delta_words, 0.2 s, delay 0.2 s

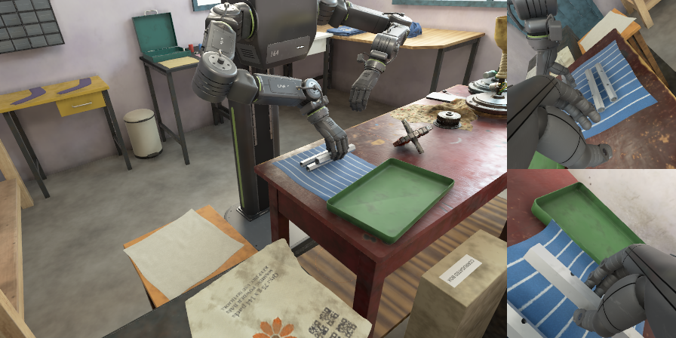R 213 486 862, 4 100 3, 68 -1 -74, 18, tips 12 25 104, 18 57 105, 3 54 105, -11 53 102, -23 53 92. L 324 408 1041, 0 100 0, 75 0 66, 26, tips 12 -20 105, 18 -58 105, 3 -59 105, -10 -59 102, -23 -61 92. Base. Camera 1305, -4 52 85, 100 7 0

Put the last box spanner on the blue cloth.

R left 5 down 41 away 7 tipaway 0 close 15t500507498i500496499m500497499r500498499l500500500 L right 0 tipaway 0 open 1t500500500i500500500m500499500r500499500l500500500 B500500500
